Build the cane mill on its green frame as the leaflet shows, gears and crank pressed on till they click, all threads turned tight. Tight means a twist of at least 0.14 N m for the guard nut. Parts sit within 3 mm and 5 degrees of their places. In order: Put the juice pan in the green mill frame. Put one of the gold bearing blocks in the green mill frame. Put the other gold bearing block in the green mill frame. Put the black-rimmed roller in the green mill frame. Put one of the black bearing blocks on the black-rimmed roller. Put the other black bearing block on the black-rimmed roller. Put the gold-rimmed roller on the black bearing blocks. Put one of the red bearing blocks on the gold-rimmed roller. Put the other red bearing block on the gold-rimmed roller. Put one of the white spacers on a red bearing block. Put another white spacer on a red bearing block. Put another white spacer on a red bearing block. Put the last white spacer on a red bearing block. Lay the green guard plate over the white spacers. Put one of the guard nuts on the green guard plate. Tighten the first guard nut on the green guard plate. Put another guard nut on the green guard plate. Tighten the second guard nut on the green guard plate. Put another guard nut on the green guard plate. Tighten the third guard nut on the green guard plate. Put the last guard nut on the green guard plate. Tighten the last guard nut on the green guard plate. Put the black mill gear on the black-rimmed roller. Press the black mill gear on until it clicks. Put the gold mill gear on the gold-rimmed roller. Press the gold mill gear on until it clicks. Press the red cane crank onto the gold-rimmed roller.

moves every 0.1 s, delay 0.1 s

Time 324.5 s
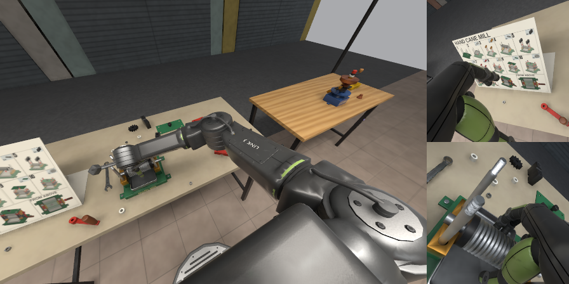C547 R417640334501600500454500589065t515507624i524587625m507586626r490541562l478540555e503572321 L378569271500600500589500455096t515510623i524397625m506396625r490460566l479460559e371543193 E472547

Rr500500502
Rr500500502l500500502
R501497500
R499486504r500499501
R495472510t500494500i500506500m500506500l500500501
R488461523t500482499i500517499m500518499e493490497
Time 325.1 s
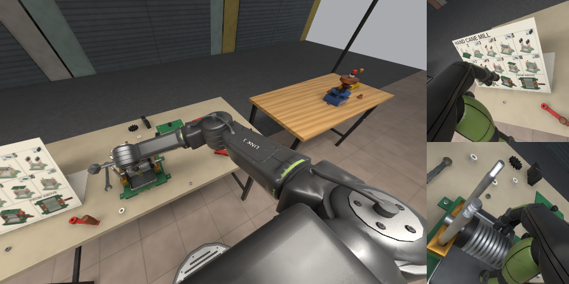C547 R416637334501600500454500589064t515508624i524586625m507586626r490541565l478540558e503571321 L378569271500600500589500455096t515510623i524397625m506396625r490460566l479460559e371543193 E472547

R483457533t500482499m500518500e488489493
R486466531501500500500i500510499e483489491
R489475522i500504500l501499501
R495487511
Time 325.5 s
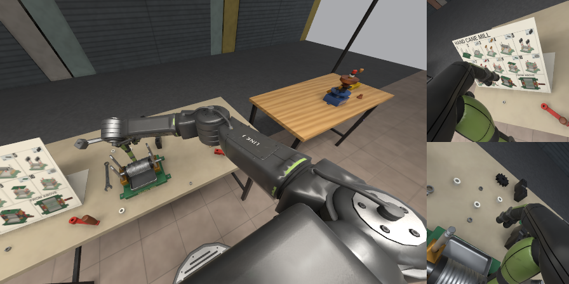C547 R410622346501600500454501589096t515489623i524603625m507605626r490540566l478540559e498565319 L378569271500600500589500455096t515510623i524397625m506396625r490460566l479460559e371543193 E472547

R500495503
hold
hold
B501499500
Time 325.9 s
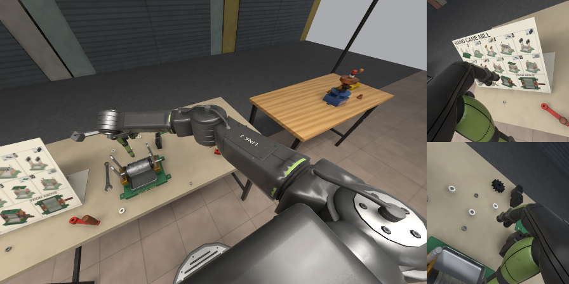C547 R408619349501600500454500589096t515489623i524605625m507605626r490540566l479539560e497564318 L378569271500600500589500455096t515510623i524397625m506396625r490460566l479460559e371543193 E472547

B507496500
B519490500
B531484501
B539480501
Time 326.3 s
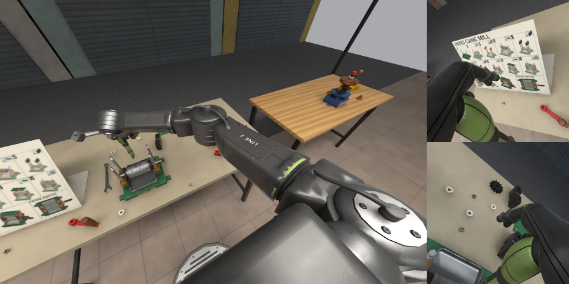C546 R408618350501600501454499589096t515489623i524605625m507605626r490540566l479539560e496564320 L378569272500600501589500455096t515510623i524397625m506396625r490460566l479460559e371543196 E472547

B541479500
B538480500
B529485501
B517492501
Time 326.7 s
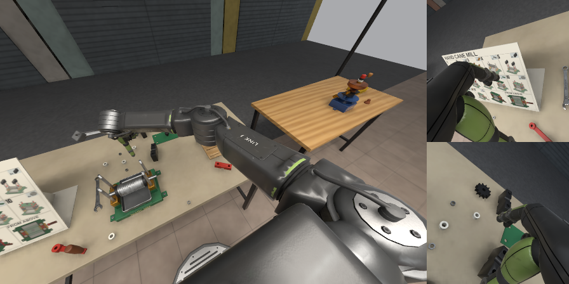C547 R408620349501600500454501589096t515489623i524605625m507605626r490540566l479539560e497564316 L378570271500600499589500455096t515510623i524397625m506396625r490460566l479460559e371543192 E472547

hold
hold
hold
hold
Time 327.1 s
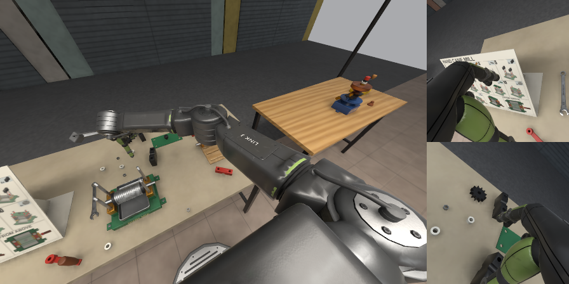C547 R408618348501600501454500589096t515489623i524605625m507605626r490540566l479539560e497564317 L378569270500600500589500455096t515510623i524397625m506396625r490460566l479460559e372543191 E472547

hold
hold
hold
hold
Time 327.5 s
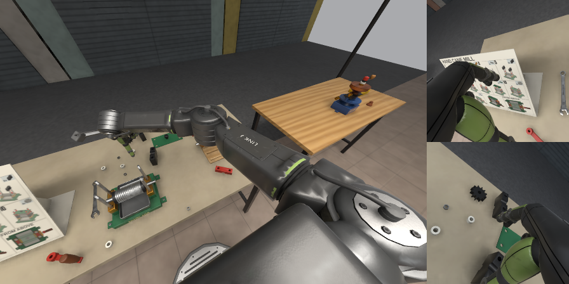C547 R408619349501600500454500589096t515489623i524605625m507605626r490540566l479539560e496564317 L378569271500600500589500455096t515510623i524397625m506396625r490460566l479460559e371543193 E472547

hold
hold
R515509505498504505500
R530520511496508509500
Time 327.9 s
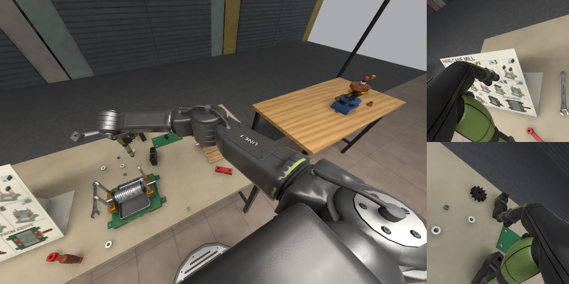C547 R408619349501600501454500589096t515489623i524605625m507605626r490540566l479539560e497564318 L378569271500600500589500455096t515510623i524397625m506396625r490460566l479460559e371543193 E472547

R541528515494511512500
R543529514494512514500
R534523510495509511500
R521514506497506507500
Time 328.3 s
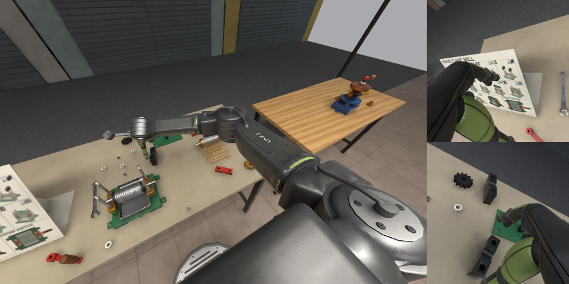C547 R422630355484599495468499595096t515489623i524605625m507605626r490540566l479539560e515572327 L378569271500600500589500455096t515510623i524397625m506396625r490460566l479460559e371543193 E472547

R510506503
R504501500499501501500
hold
R502499500500500500500
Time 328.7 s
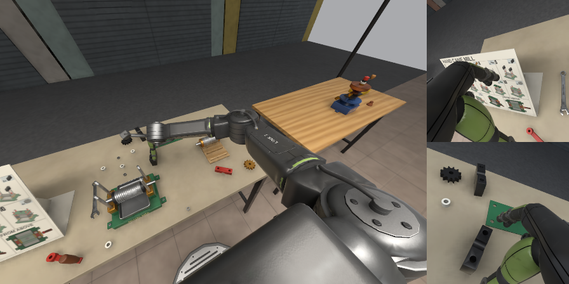C547 R427634357477597494474500596096t515489623i524605625m507605626r490540566l479539560e522575329 L378569271500600500589500455096t515510623i524397625m506396625r490460566l479460559e371543193 E472547

R500500500
R494507502
R488515503500501500500
R488519503
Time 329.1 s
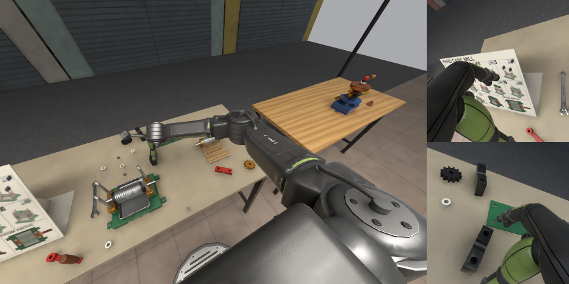C547 R426635357477597493474500596096t515489623i524605625m507605626r490540566l479539560e520576328 L378569271500600500589500455096t515510623i524397625m506396625r490460566l479460559e371543193 E472547

R491520502
R496516501500501500500
R500509500
R502503500
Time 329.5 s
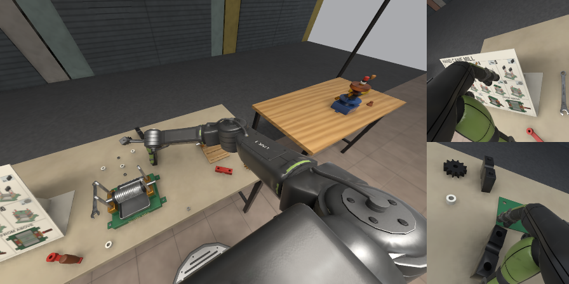C547 R422644358477597493475501597096t515489623i524605625m507605626r490540566l479539560e514580324 L378569271500600500589500455096t515510623i524397625m506396625r490460566l479460559e371543193 E472547

hold
hold
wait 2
Rt500509501i500493501m499496499
hold
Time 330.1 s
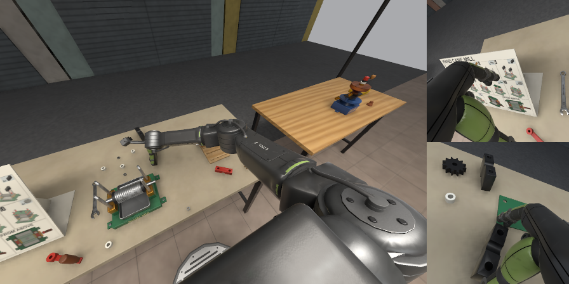C547 R422645358477597494475501597096t515489623i524605625m507605626r490540566l479539560e514581324 L378569271500600500589500455096t515510623i524397625m506396625r490460566l479460559e371543193 E472547

Ri500494501m500496500
Rt500505500i500496500m500494500
Rt500505500i500496500
Rt500501500m500495500
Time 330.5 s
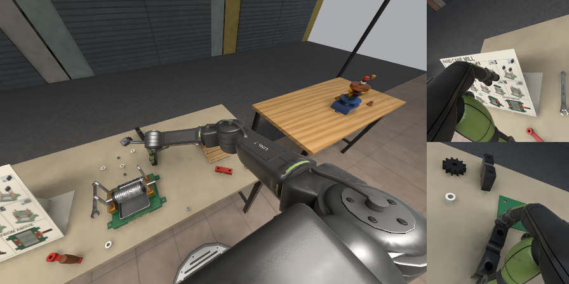C547 R422645358477597494475501597085t515498624i524597626m506600625r490540566l479539560e514581324 L378569271500600500589500455096t515510623i524397625m506396625r490460566l479460559e371543193 E472547

R501499500i500502500m500495500
Rm500495500
Rt500503501i499500500m500499500
Rt501522501i499490501m500492500r500500499l500500499
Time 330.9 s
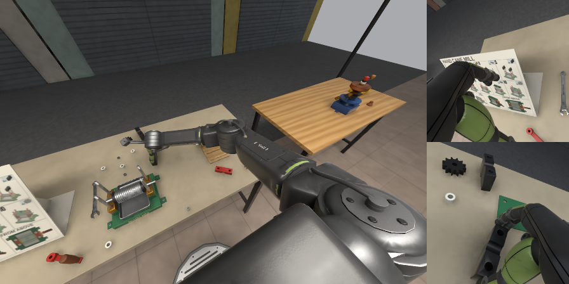C547 R422645359477597494475501597083t515497624i524597626m506594625r490540566l479539560e514581324 L378569271500600500589500455096t515510623i524397625m506396625r490460566l479460559e371543193 E472547

Rt502541497i499480501m500483499r500500497l501500497
Rt503553490i499475499m500475496
R501498500m500475496r500500497l501501497
R501494500i498475499m499474496r500500497l501500497
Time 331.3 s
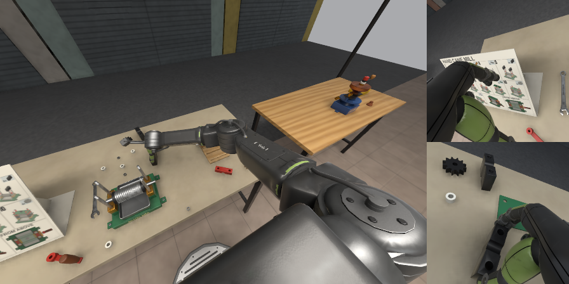C547 R422645358477597493475501597077t515502625i524594626m507594625r490540563l479539557e514581324 L378569271500600500589500455096t515510623i524397625m506396625r490460566l479460559e371543193 E472547

R501489500l500500498
R501482500r500500497l500500498
R501478499
R502478499t504550490i499474500r500501497l500501498
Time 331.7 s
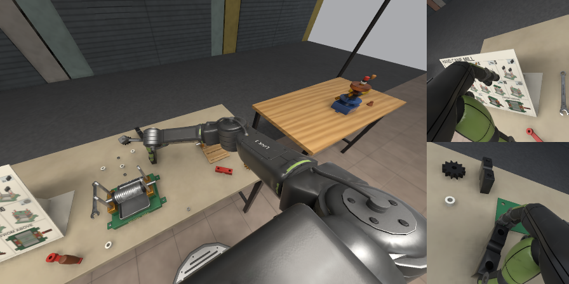C547 R422641358477597493475501597077t515502625i523594626m506594625r490540560l479539554e515579324 L378569271500600500589500455096t515510623i524397625m506396625r490460566l479460559e371543192 E472547

R502483500
R502490500
Rr500501499l500501499
hold
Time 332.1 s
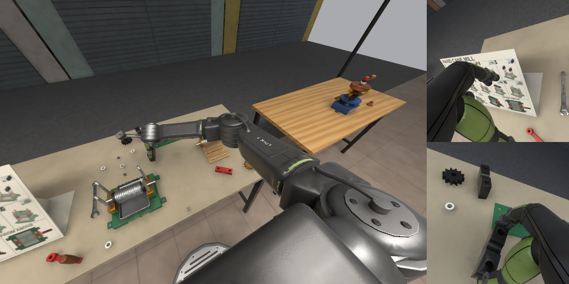C547 R422636358477597493475501597077t515502625i523594626m506594625r490541558l478540552e515576326 L378569271500600500589500455096t515510623i524397625m506396625r490460566l479460559e371543192 E472547

hold
R502481498r500501499l500501499
R504465495501499500500
R510458486501497500500
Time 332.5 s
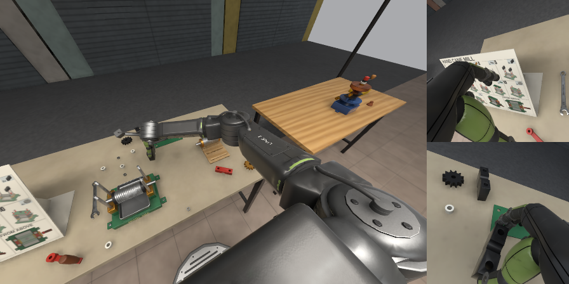C547 R422632358477597494475500597077t515502625i523594626m506594625r490542557l478542551e516575326 L378569271500600500589500455096t515510623i524397625m506396625r490460566l479460559e371543192 E472547

R518460474500496501500r499501499
R525466463500494501500e528492510
R530472454500492501500e531493509
R528475450500491501500
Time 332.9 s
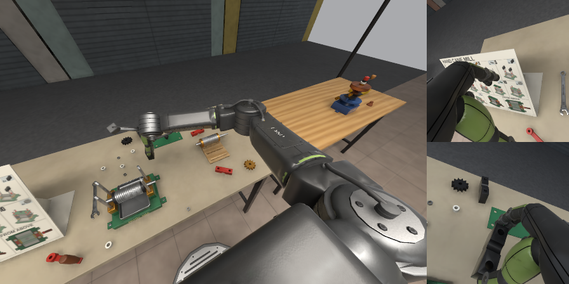C547 R430617345477597493468499595077t515502625i523594626m506594625r490543556l478542551e525568331 L378569271500600500589500455096t515510623i524397625m506396625r490460566l479460559e371543192 E472547

R522473450499491501500
R512471451499491501500
R503470456500492501500
R499475466500494500500
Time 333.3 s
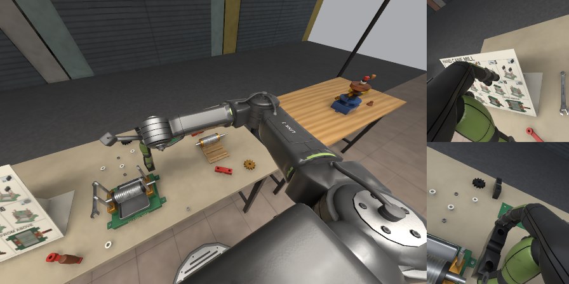C547 R437606324476597490456498590077t515502625i523594626m506594625r489543556l478542551e533564333 L378569271500600500589500455096t515510623i524397625m506396625r490460566l479460559e371543192 E472547

R498482479500496500500
R499490489499498500500
hold
hold
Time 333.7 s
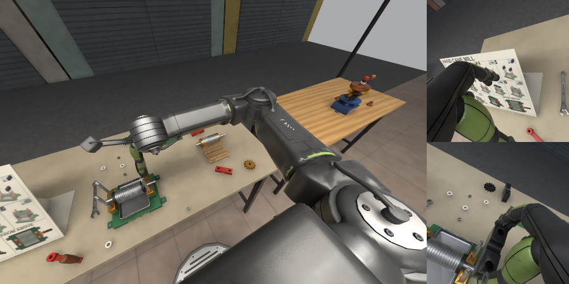C547 R436600316477597489452498587077t515502625i523594626m506594625r489543556l478542551e530560333 L378569271500600500589500455096t515510623i524397625m506396625r490460566l479460559e371543193 E472547

hold
R502497499
hold
Rt503549490i499473499m500473496
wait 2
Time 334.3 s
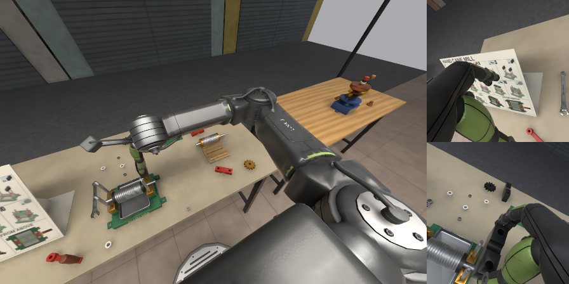C547 R436600316477597489451498587077t515502625i523594626m506594625r489543556l478542551e530560333 L378569271500600500589500455096t515510623i524397625m506396625r490460566l479460559e371543193 E472547

R501497500
hold
hold
hold
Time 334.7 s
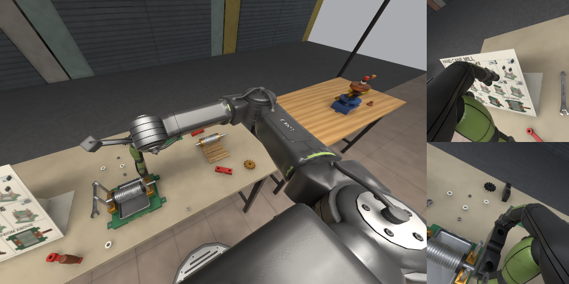C547 R436600316477597489451498587077t515502625i523594626m506594625r489543556l478542551e530560333 L378569271500600500589500455096t515510623i524397625m506396625r490460566l479460559e371543193 E472547

R497499496501501500500
R492500493501502499500
R491502492501502499500
R494503495
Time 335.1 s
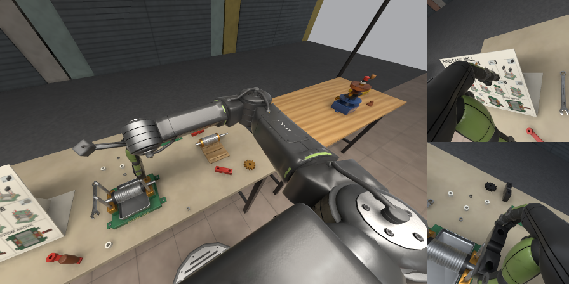C547 R433601315477597490453498588077t514502625i523594626m506594625r489543556l478542551e526560332 L378569271500600500589500455096t515510623i524397625m506396625r490460566l479460559e371543193 E472547

R498504497
R501504499500500500500
R502503500
R502501500
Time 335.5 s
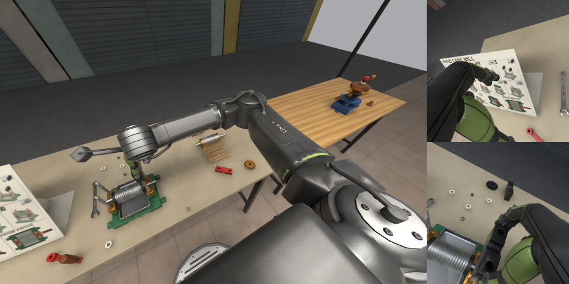C547 R432604314478597491454498589077t514502625i523594626m506594625r489543556l478542551e524561332 L378569271500600500589500455096t515510623i524397625m506396625r490460566l479460559e371543193 E472547

R502499499
R502498499
hold
hold
R502502500
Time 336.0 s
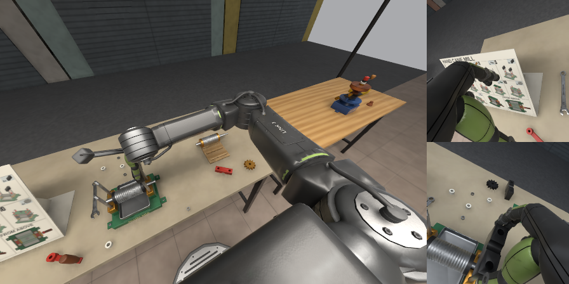C547 R432605314478597491454498589077t514502625i523594626m506594625r489543556l478542551e524562332 L378569271500600500589500455096t515510623i524397625m506396625r490460566l479460559e371543193 E472547

R502508500
R502516500
R502523500
R502528500
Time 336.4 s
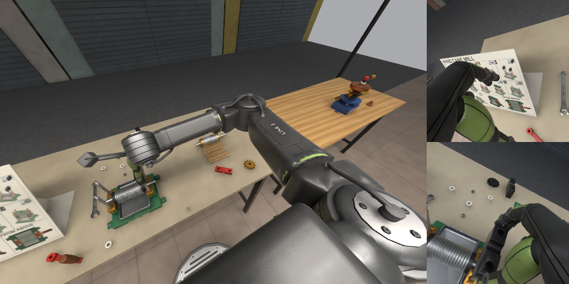C547 R432610314478597491454498589077t515502625i523594626m506594625r489543556l478542551e524565331 L378569271500600500589500455096t515510623i524397625m506396625r490460566l479460559e371543193 E472547

R502530500
R503527500
R503521500
R502512500
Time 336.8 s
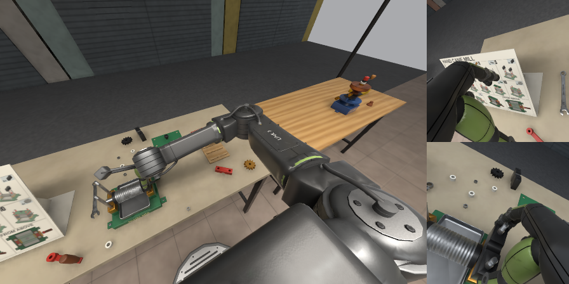C547 R432624314478597491454498589077t515501625i523594626m506594625r489543556l478542551e524572330 L378569271500600500589500455096t515510623i524397625m506396625r490460566l479460559e371543193 E472547

R502507500t502539496i499480501m500480498
Rt500513501i499493501m500493500
Rt500499500i500501500m500501500
R502501499t499497500i500503500m500503500
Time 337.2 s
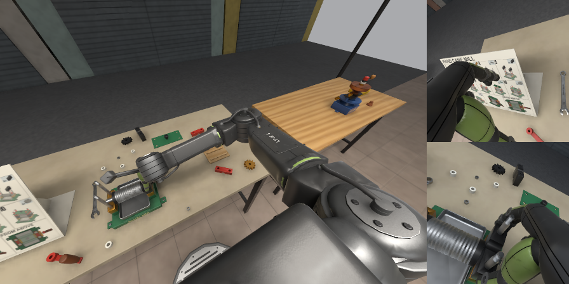C547 R432628314478597491454498589078t516501625i524594626m506594625r489543556l478542551e524574330 L378569271500600500589500455096t515510623i524397625m506396625r490460566l479460559e371543193 E472547

Rt499496500i500505500m500505500
Rt499489498i500508499m500511500r500500503l501498503
Rt500491499i500510498m500508500r500499503l501497504
Rt500495499i500508497m500504499r500498507l500499504
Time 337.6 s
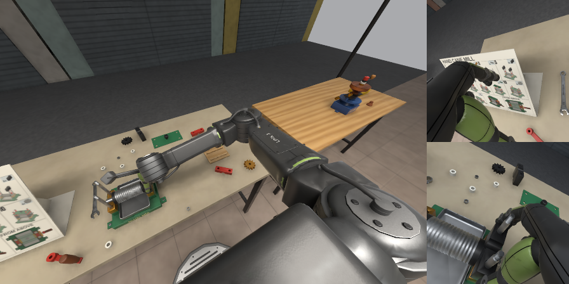C547 R432628314478597491454498589091t515494624i524601625m506601626r489542556l478542551e524574330 L378569271500600500589500455096t515510623i524397625m506396625r490460566l479460559e371543193 E472547

Rr500499503l500499502
Rm500499500r500500502l500500502
Rr500500502
Rl501500502
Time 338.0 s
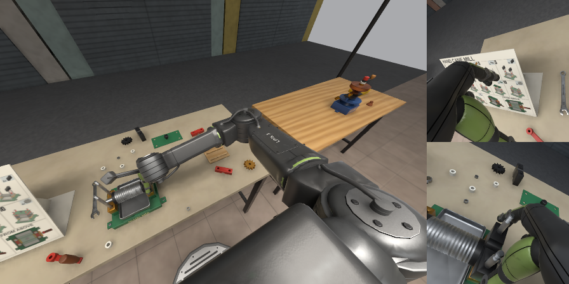C547 R432628314478597491454498589096t515489623i523606624m506605625r490541562l478540556e524574330 L378569271500600500589500455096t515510623i524397625m506396625r490460566l479460559e371543193 E472547

Rr500500502
Rr500500502l501500502
Rr500500502
R502498500l500500502
R504491503501501500500i501504498
R508485509t500499500m500501500r500499501
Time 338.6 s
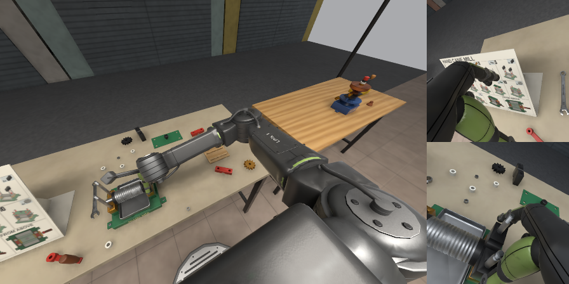C547 R433628314478597491454498589096t515489623i523606624m506604625r490541565l479539559e525574330 L378569271500600500589500455096t515510623i524397625m506396625r490460566l479460559e371543193 E472547

R515486522500502500500i501502499
R521493536500503500500i500501500
R526500548500503500500i500501500
R528506555499504500500i500501500
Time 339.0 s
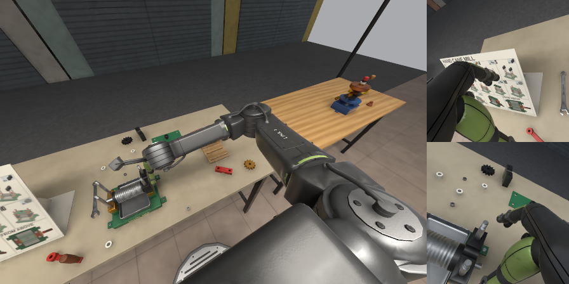C547 R438624324478597492457498590096t515489623i524604625m506605625r490540566l478539560e532571333 L378569271500600500589500455096t515510623i524397625m506396625r490460566l479460559e371543193 E472547

R529508558499504500500
R529508557500504500500
R529508557500504500500 L501499499
R529509557500504500500
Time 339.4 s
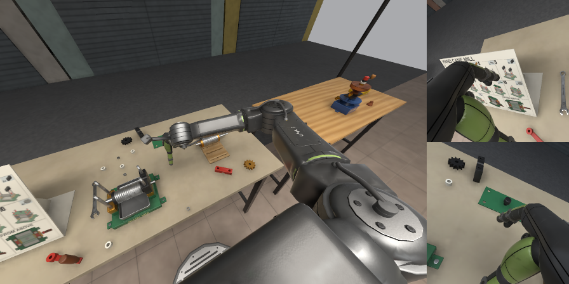C547 R450627349477597492462499592096t515488623i524605625m506605625r490540566l478539560e547569334 L378569271500600500589500455096t515510623i524397625m506396625r490460566l479460559e371543193 E472547

R529509558500505500500
R529508557501505500500
R528507556501504500500
R525507551500504500500
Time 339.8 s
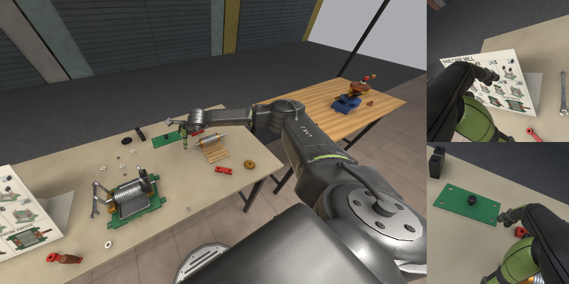C547 R462631374477597493468500595096t515488623i524605625m506605625r490540566l478539560e554569333 L377569271500600500589500455096t515510623i524397625m506396625r490460566l479460559e371543193 E472547

R520505539
R513503524501502501500
R507501511
hold
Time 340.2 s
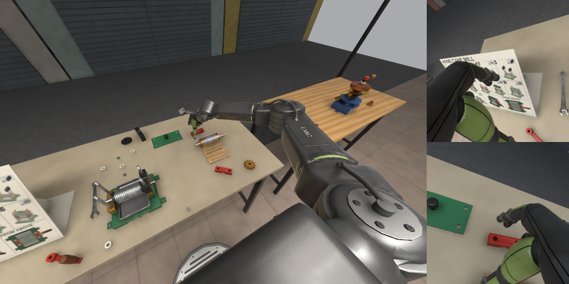C547 R470634392476597493472500596096t515488623i524605625m506605625r490540566l478539560e554570333 L378569271500600500589500455096t515510623i524397625m506396625r490460566l479460559e371543192 E472547

hold
hold
hold
hold
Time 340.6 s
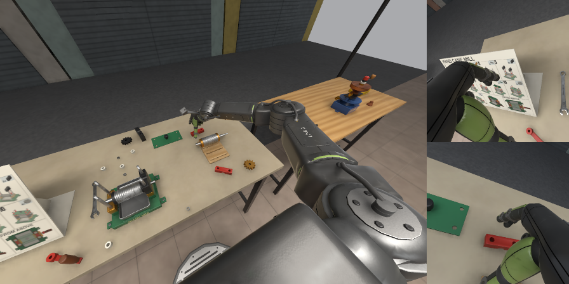C547 R471634393476597494472499596096t515488623i524605625m506605625r490540566l478539560e554570333 L378569271500600500589500455096t515510623i524397625m506396625r490460566l479460559e371543193 E472547

R500499499
R500499498
hold
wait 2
B502499504
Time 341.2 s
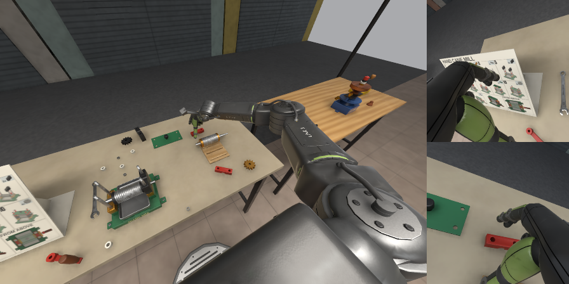C547 R471634392476597494472499596096t515488623i524605625m506605625r490540566l478539560e554570333 L378569271500600500589500455096t515510623i524397625m506396625r490460566l479460559e371543193 E472547

B508495515
B517490530
R500501502 B526486545
B534483557
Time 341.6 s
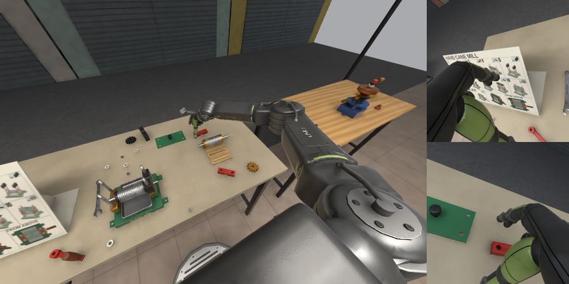C547 R471634393476597494472499596096t515488623i524605625m506605625r490540566l478539560e554570335 L377569272500600500589500455096t515510623i524397625m506396625r490460566l479460559e371543195 E472547

B538481564
B540481567
B540481568
B536482564
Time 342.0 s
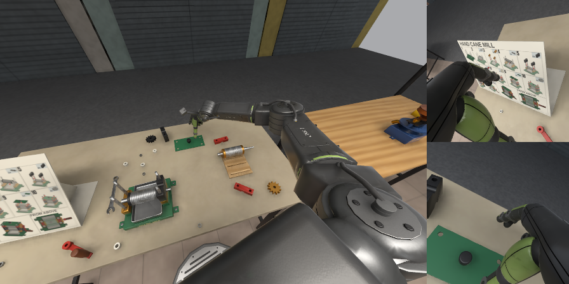C547 R470635393476597493472500596096t515488623i524605625m506605625r490540566l478539560e553570333 L377569271500600500589500455096t515510623i524397625m506396625r490460566l479460559e370543193 E472547

B531484556
B525487543
B517491529
B507496514
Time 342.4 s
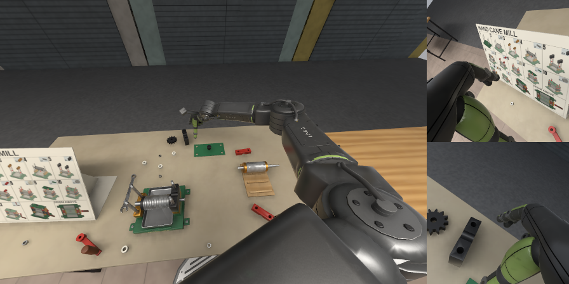C547 R471634392476597494472500596096t515488623i524605625m506605625r490540566l478539560e554570332 L378569271500600500589500455096t515510623i524397625m506396625r490460566l479460559e371543191 E472547

hold
hold
R500498498500500500500
hold
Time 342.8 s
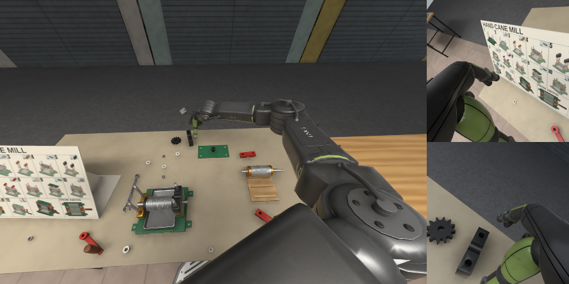C547 R471634392476597494472499596096t515488623i524605625m506605625r490540566l478539560e554570333 L378569270500600500589500455096t515510623i524397625m506396625r490460566l479460559e371543192 E472547

hold
hold
hold
hold
